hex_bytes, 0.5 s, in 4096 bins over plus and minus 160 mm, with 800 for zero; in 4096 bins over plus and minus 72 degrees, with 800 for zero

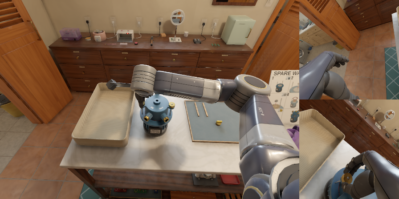R -33 437 423, 0 100 0, -2 0 100, 18, tips 14 29 124, 24 61 125, 7 63 125, -10 42 56, -22 41 51. L -492 333 181, 0 100 0, 53 1 -85, 96, tips 15 12 123, 21 -106 124, 4 -106 125, -13 -107 122, -28 -104 102. Base. Head -12 45. Camera 641, 1 70 71, 100 -1 0

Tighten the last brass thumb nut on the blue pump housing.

8077F78027FF805B07F6B8218087FE8008008008007F27FA8008008007FA80D7F67FD7F8804800800800000800800800800800800800800800800800800800800800800800800800800
